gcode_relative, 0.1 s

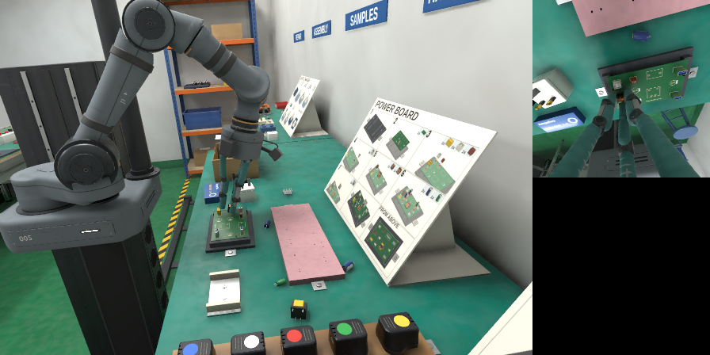R 41 396 45, 0 -28 -96, 87 47 -14, 19. Base. Camera 775 440 396, -93 7 -36, 10 99 -7

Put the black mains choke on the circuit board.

G91 G1 X0.8 Y-0.4 Z0.0 A0.0 B0.0 C0.0 S13.7
